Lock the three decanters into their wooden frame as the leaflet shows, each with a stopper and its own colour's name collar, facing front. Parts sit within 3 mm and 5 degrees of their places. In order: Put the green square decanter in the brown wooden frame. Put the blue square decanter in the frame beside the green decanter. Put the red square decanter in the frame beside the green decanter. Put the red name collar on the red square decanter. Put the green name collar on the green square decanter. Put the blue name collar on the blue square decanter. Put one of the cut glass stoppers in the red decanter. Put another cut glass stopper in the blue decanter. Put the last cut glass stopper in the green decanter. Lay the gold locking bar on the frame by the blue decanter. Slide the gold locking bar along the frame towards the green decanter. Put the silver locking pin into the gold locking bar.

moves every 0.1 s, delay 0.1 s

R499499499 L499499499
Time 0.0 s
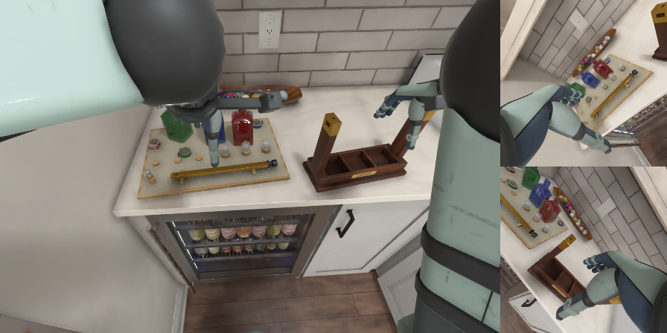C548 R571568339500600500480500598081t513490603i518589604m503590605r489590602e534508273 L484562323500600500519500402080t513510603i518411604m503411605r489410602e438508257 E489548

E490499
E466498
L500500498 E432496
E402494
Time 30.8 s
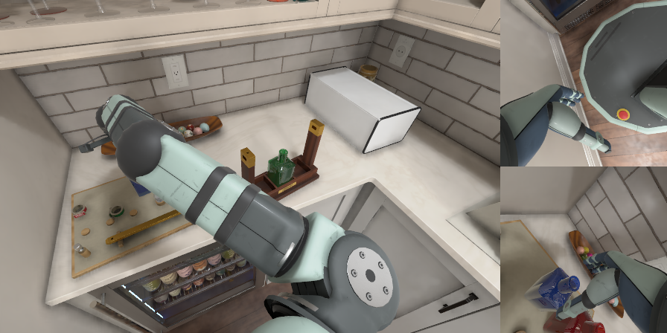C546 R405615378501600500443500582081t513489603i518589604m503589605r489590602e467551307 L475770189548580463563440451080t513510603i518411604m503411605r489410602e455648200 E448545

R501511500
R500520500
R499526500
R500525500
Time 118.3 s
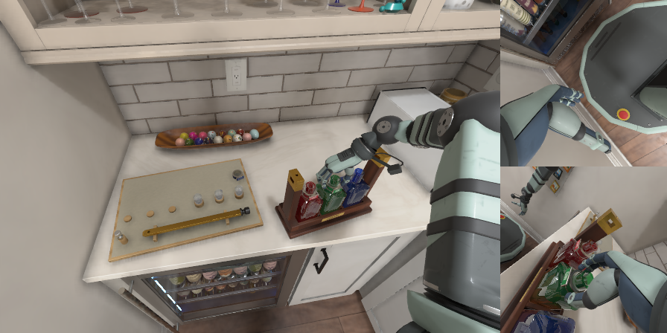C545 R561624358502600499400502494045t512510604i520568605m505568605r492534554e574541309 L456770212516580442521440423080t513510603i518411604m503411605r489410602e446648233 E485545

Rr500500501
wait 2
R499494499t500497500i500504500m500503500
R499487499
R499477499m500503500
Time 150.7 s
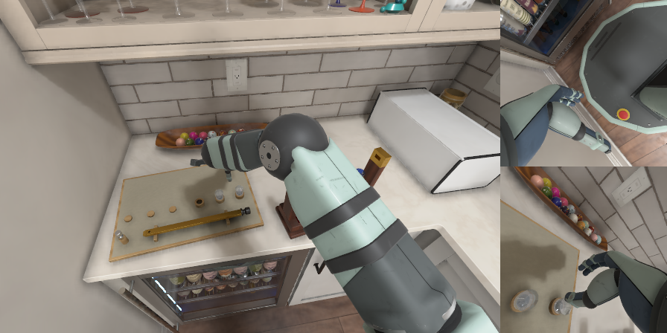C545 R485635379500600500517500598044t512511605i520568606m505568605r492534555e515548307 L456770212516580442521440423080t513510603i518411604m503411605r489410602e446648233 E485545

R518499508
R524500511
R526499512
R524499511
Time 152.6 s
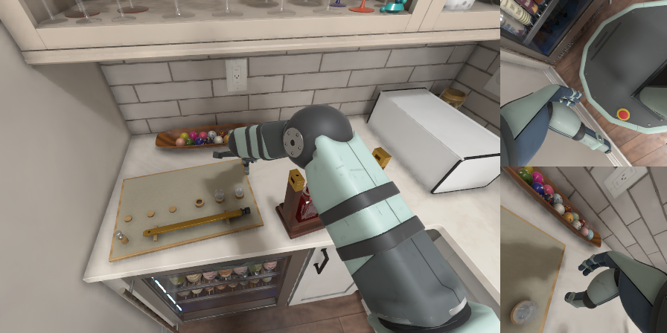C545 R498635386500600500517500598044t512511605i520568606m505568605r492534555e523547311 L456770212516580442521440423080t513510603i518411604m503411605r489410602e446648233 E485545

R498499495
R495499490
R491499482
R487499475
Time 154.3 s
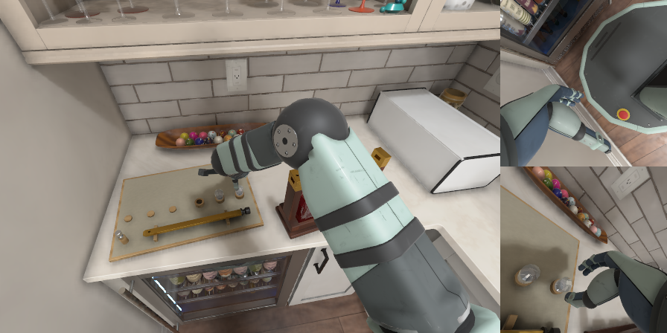C545 R490639372499600499518501598044t512511605i520568606m505568605r492534555e518544307 L456770212516580442521440423080t513510603i518411604m503411605r489410602e446648233 E485545

R500520499
R500516499
R501513498
R501510498
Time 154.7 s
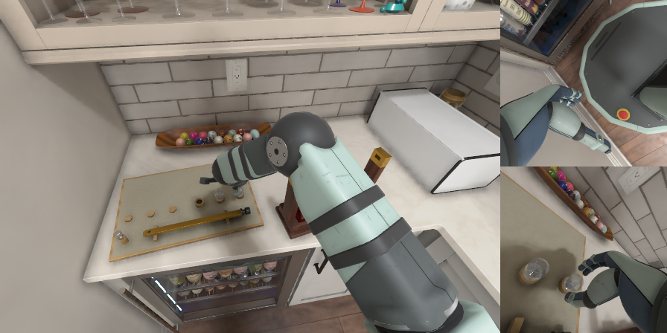C545 R490647371499600499518501598044t512511605i520568606m505568605r492534555e517549309 L456770212516580442521440423080t513510603i518411604m503411605r489410602e446648233 E485545

R501505499
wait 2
Rt500502500i500498500m500498500
Rt500506500i500495500m500495500
Ri500495500m500495500
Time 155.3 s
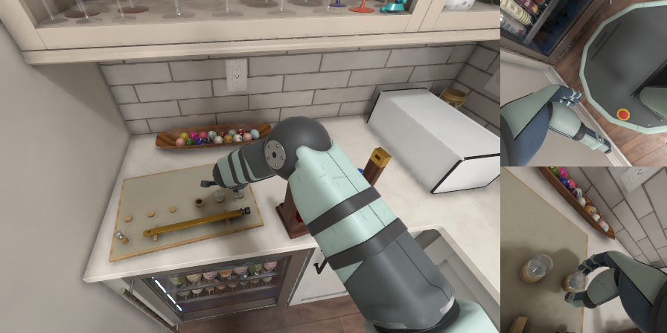C545 R490648371499600499518501598042t512512605i520567606m505567605r492534555e517550309 L456770212516580442521440423080t513510603i518411604m503411605r489410602e446648233 E485545

Rt500505500i500494500m500495500
Rt500504500i500494500m500495500
Rt500504500i500494500m500495500
Rt500505500i500494500m500495500
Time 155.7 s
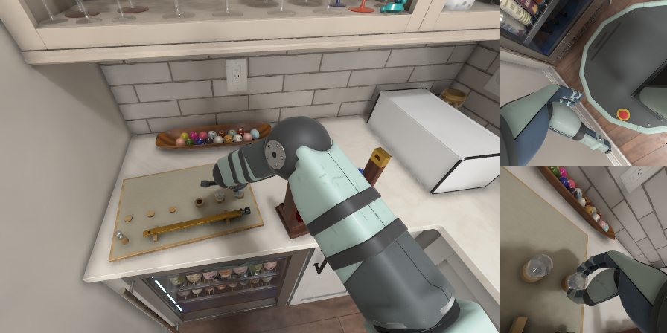C545 R490648372499600499518501598029t513518605i520559606m505560605r492534555e517550309 L456770212516580442521440423080t513510603i518411604m503411605r489410602e446648233 E485545

Rt500505500i500499500m500494500
Rt500501499i500498499m500499499
Rt501507498i499495498m500497498r500500499
Rt501513496i499492498m500494497r500500497
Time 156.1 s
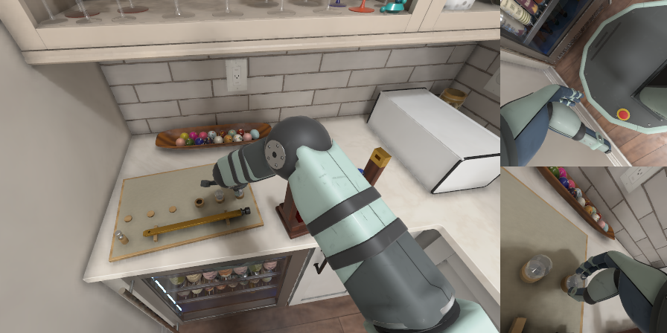C545 R490648372499600499518501598025t513520605i520557605m505558606r492534555e517550309 L456770212516580442521440423080t513510603i518411604m503411605r489410602e446648233 E485545

Rt501513497
Rr500500498
Rm500494498r500500498
Rt501512497r500500498
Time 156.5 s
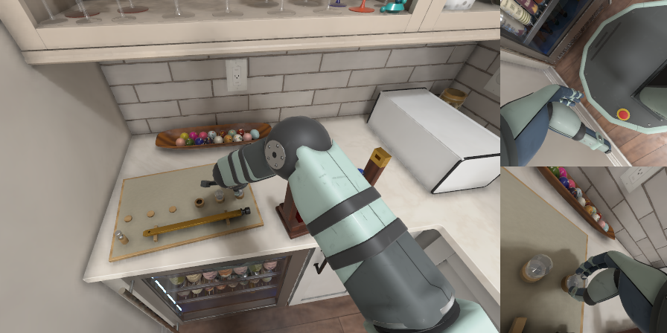C545 R490648371499600499518501598023t513522604i520556605m505557605r492534551e517550309 L456770212516580442521440423080t513510603i518411604m503411605r489410602e446648233 E485545

Ri499492498m500493498r500500498
Rt501513497r500500498
Rr500500498
R500493499t501514496r500501498
R501486499r500501498
R504480499501499500500t501515496
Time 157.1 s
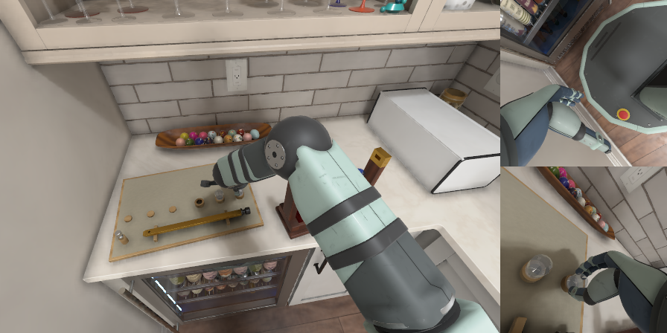C545 R490647371499600499518501598022t513522604i520556605m506557605r492535548e517548308 L456770212516580442521440423080t513510603i518411604m503411605r489410602e446648232 E485545

R509477501501498500500i498492498r500501499
R519477505500496500500m499492498
R530480508500493500500i499491498
R540481510500491500500t502516496m500492497
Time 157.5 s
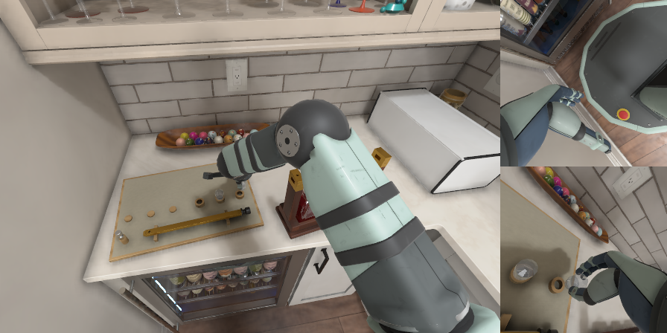C545 R495638373499600500513500599022t513522604i520556605m505557605r492536547e525540308 L456770212516580442521440423080t513510603i518411604m503411605r489410602e447648233 E485545

R547478511500489500500
R549476509500488500500
R550476505500488500500
R550475501500489499500e548483492
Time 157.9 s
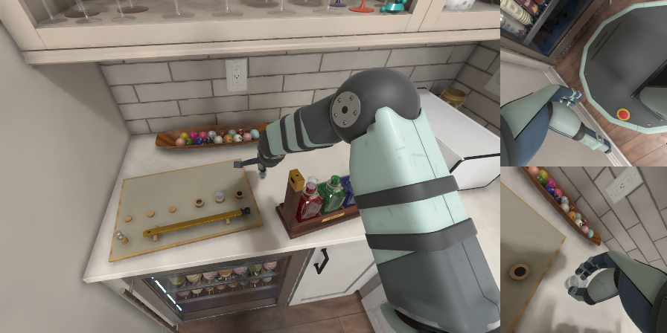C545 R515628377499600500496500600022t513521604i521555606m505557605r492536547e543531307 L456770212516580442521440423080t513510603i518411604m503411605r489410602e446648232 E485545

R549475498500489499500e548484488
R549475494500488500500e545485484
R549475491500488500500e543487480
R549476489499488500500
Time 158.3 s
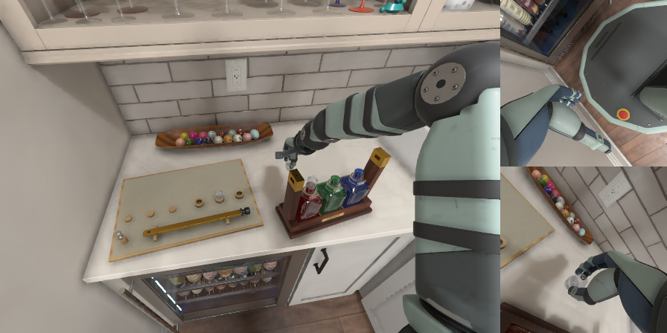C545 R536618376500600500479500598022t513521604i521555606m506557605r492536547e563524300 L456770212516580442521440423080t513510603i518411604m503411605r489410602e446648233 E485545

R549479487499488500500
R550481486500488500500
R550483485500488500500
R548487485500488499500
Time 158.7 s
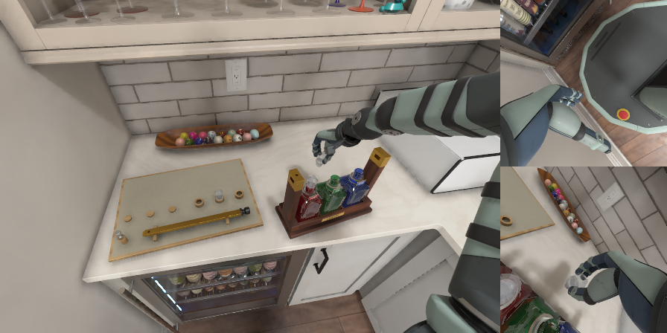C545 R558609371499600500462500592022t513521604i521555606m506557605r492536547e580522289 L456770212516580442521440423080t513510603i518411604m503411605r489410602e446648233 E485545

R544490485500489499500
R536493487499491500500
R528495489499493500500
R518497492500495500500
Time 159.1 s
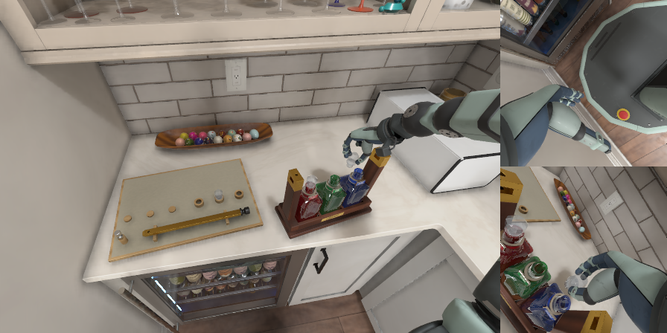C545 R575606366499600500448500585022t513521604i521555606m506557605r492536547e589523284 L455770212516580442522440423080t513510603i518411604m503411605r489410602e445648233 E485545

R510498495500497500500
R504499497
hold
hold
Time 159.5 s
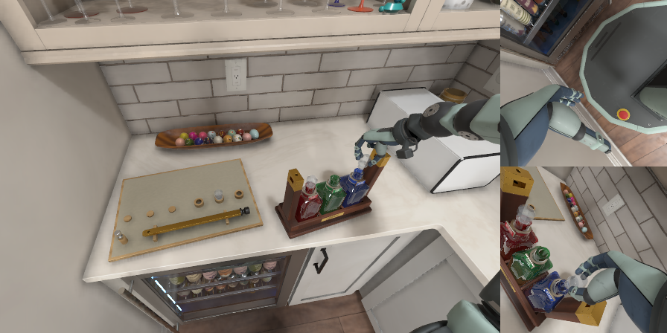C545 R580605364499600500445500583022t513521604i521555606m506557605r492536547e590524283 L455770212516580442521440423080t513510603i518411604m503411605r489410602e445648233 E485545

hold
hold
hold
R499498498
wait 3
R499501498500499500500
R499505498500498501500
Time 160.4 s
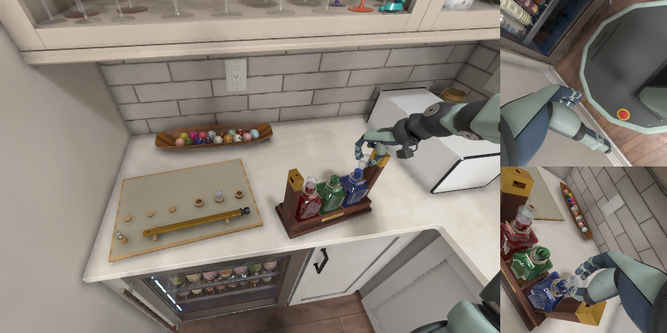C545 R580605364500600500445500583022t513521604i521555606m506557605r492536547e590524283 L456770212516580442521440423080t513510603i518411604m503411605r489410602e445648233 E485545

R499507498
R500508499
R499509499
R499509498
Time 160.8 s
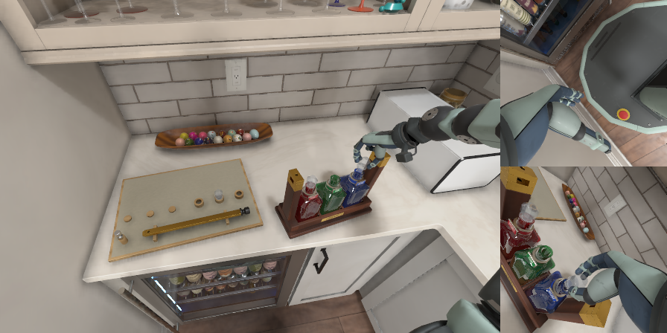C545 R580609364499600499443500582022t513521604i521555606m506557605r492536547e591526284 L455770212516580442521440423080t513510603i518411604m503411605r489410602e445648233 E485545

R499507498
R500506499
R499503499
hold
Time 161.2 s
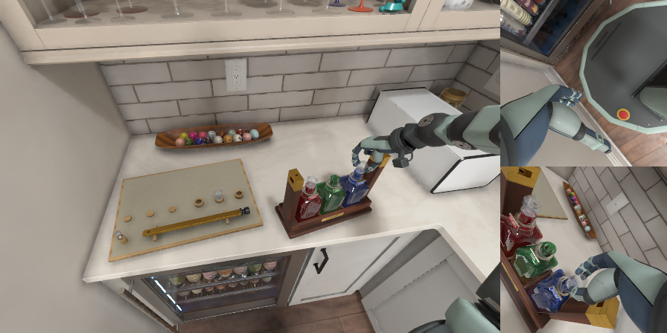C545 R580612364499600499443500582022t513521604i521555606m506557605r492536547e592527285 L455770212516580442521440423080t513510603i518411604m503411605r489410602e445648233 E485545

hold
hold
hold
R499499498t501509498i499496499m500496499
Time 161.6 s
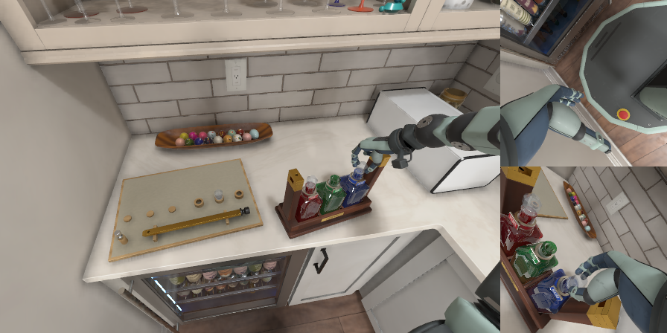C545 R580612364499600499443500582022t513521604i521555606m505557605r492536547e592527285 L455770212516580442521440423080t513510603i518411604m503411605r489410602e445648233 E485545

Rt500501500i500499500m500499500
Rt500499500i500501500m500501500
hold
Rt500500499i500501500m500501500
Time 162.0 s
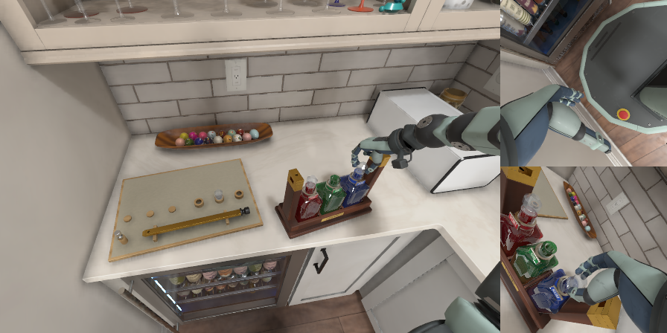C545 R580612364499600500443500582025t513519605i521557606m506558605r492536547e592527285 L455770212516580442521440423080t513510603i518411604m503411605r489410602e445648233 E485545

Rt500499500i500501500m500501500
Rt500497500i500504500m500504500
Ri500503500
hold
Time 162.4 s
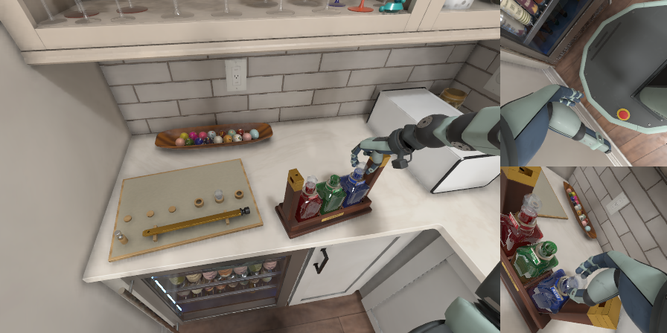C545 R580612364499600499443500582030t513518605i521559606m506561605r492536547e592527285 L455770212516580442521440423080t513510603i518411604m503411605r489410602e445648233 E485545

Rt501500500i499502500m500499500r500499504
Rt500501500m500499500
Rr500499505
Rr500499504
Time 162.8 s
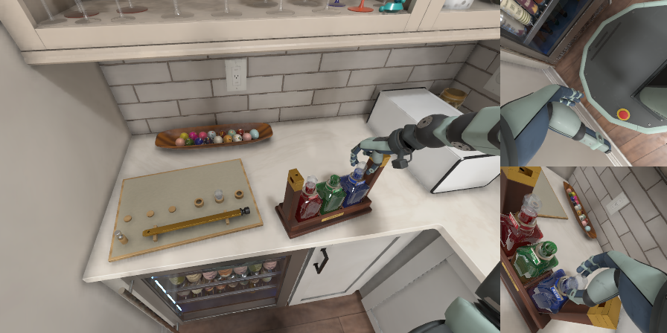C545 R580612364499600499443500582032t513517605i520562606m506561605r492535551e592527285 L456770212516580442521440423080t513510603i518411604m503411605r489410602e445648233 E485545

Ri500499500r500499504
hold
R499496499t500497500i500503500m500503500
R499490499t500494500i500506500m500506500
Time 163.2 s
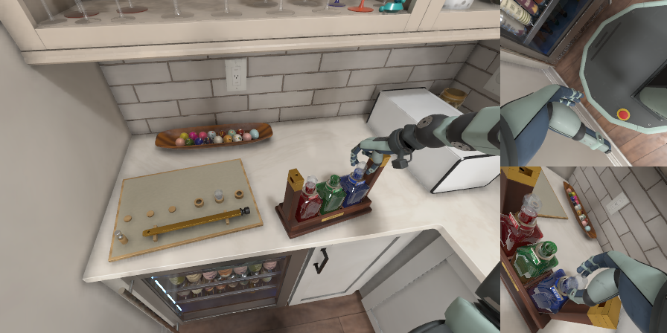C545 R580612364499600499443500582031t513517605i520561606m506561605r492534555e592527285 L456770212516580442521440423080t513510603i518411604m503411605r489410602e445648233 E485545

R498483499t500495500m500505500
R496478500
R487481502
R475489504500502500500t500498500m500501500
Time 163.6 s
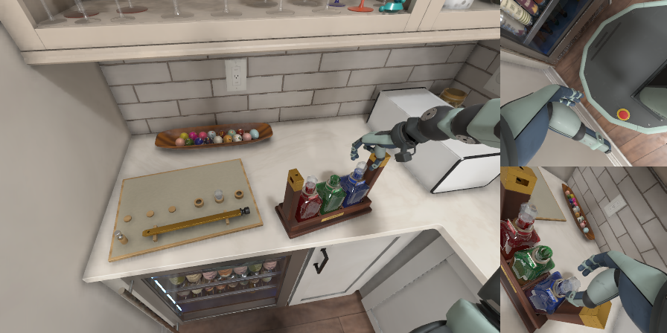C545 R579605365499600500443500582042t513512605i520567606m506567605r492534555e589523283 L455770212516580442521440423080t513510603i518411604m503411605r489410602e445648233 E485545

R462497507500503500500
R452501510501503499500t500499500
R447504510501503499500
R445507508501504499500
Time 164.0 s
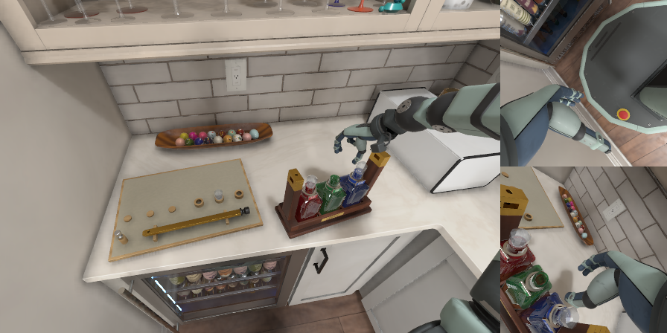C545 R562604369499600500447500585043t513511605i520567606m506567605r492534555e580521288 L455770212516580442521440423080t513510603i518411604m503411605r489410602e445648233 E485545

R446511506500505500500e472500518
R447515504500505500500e472503519
R449518502501505500500
R449521501501506500500
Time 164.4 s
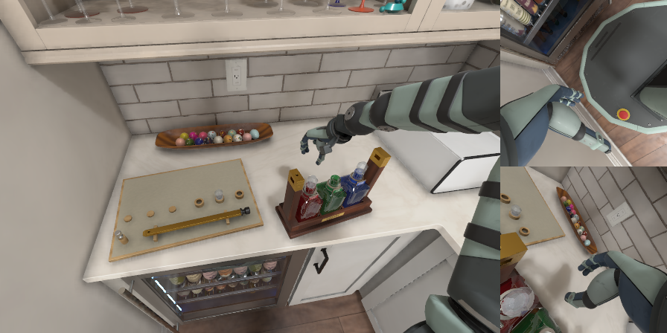C545 R539610372500600500453500588043t513511605i520567606m506567605r492534555e567522296 L456770212516580442521440423080t513510603i518411604m503411605r489410602e446648233 E485545

R449522501500506500500
R449522501500506500500
R449521500501506500500
R449520498501506500500
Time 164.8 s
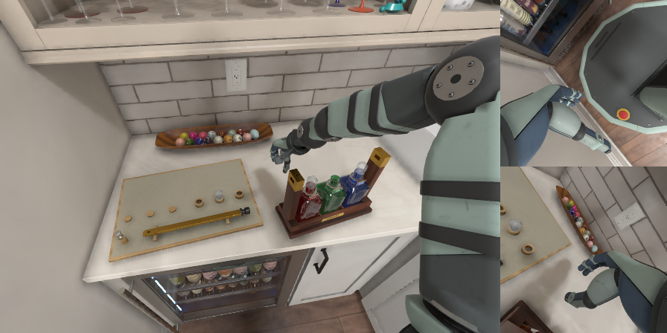C545 R517620372500600499462501592043t513511605i520567606m506567605r492534555e550526304 L456770212516580442521440423080t513510603i518411604m503411605r489410602e446648233 E485545

R448519496501506501500
R448517495500507501500
R449515493500508500500
R450513491500508500500
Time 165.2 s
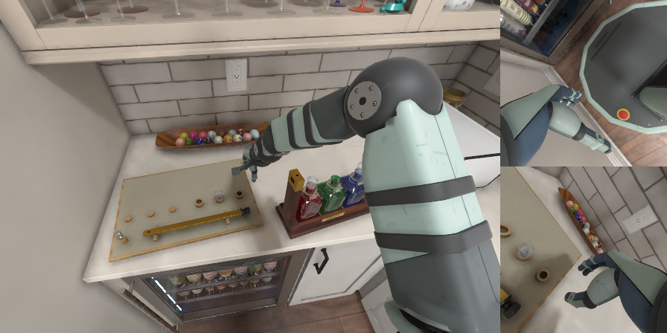C545 R494629371500600499471501596043t513511605i520567606m506567605r492534555e531533306 L456770212516580442521440423080t513510603i518411604m503411605r489410602e446648233 E485545

R455511491500507501500
R463508492500506501500
R474505493500504501500
R484502495501503501500
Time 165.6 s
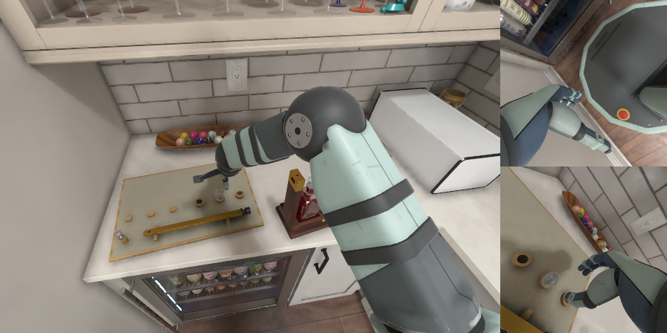C545 R476634368499600499481501598043t513511605i520567606m506567605r492534555e519540305 L456770212516580442521440423080t513510603i518411604m503411605r489410602e447648233 E485545

R492501497
hold
hold
hold
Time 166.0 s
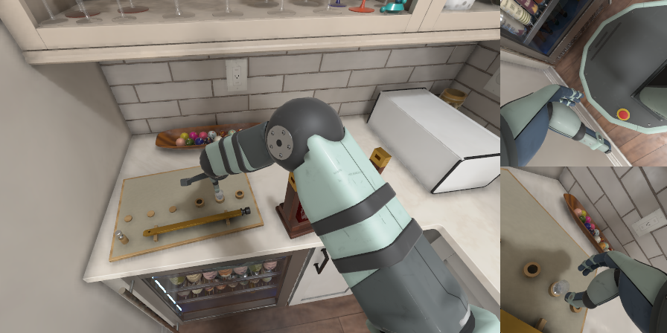C545 R473634367498600500483500598043t513511605i520567606m506567605r492534555e516541304 L456770212516580442521440423080t513510603i518411604m503411605r489410602e446648233 E485545

hold
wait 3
R503499499
hold
hold
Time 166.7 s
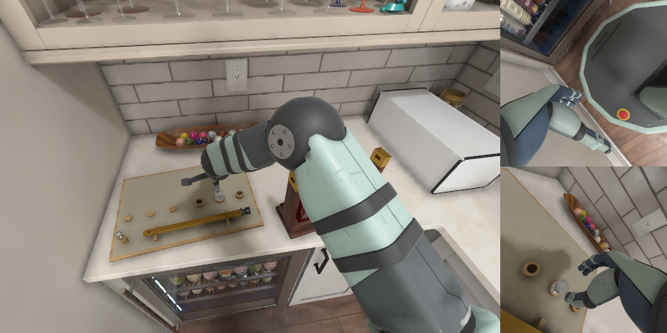C545 R473634367498600500483500598043t513511605i520567606m506567605r492534555e517541304 L456770212516580442521440423080t513510603i518411604m503411605r489410602e446648233 E485545

hold
R501505499
R501512499499500499500
R502518499
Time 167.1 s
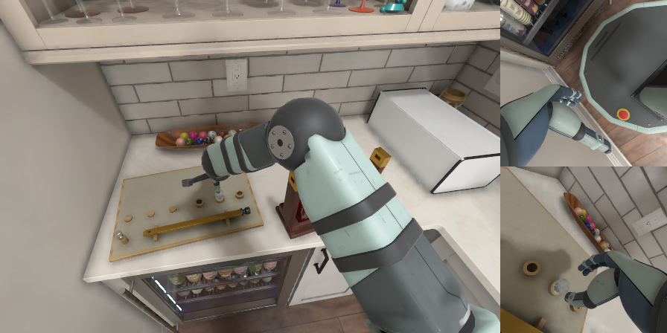C545 R473637367499600499483501598043t513511605i520567606m506567605r492534555e516542305 L456770212516580442521440423080t513510603i518411604m503411605r489410602e446648233 E485545

R503521499
R502520499
R502517499
R501513499
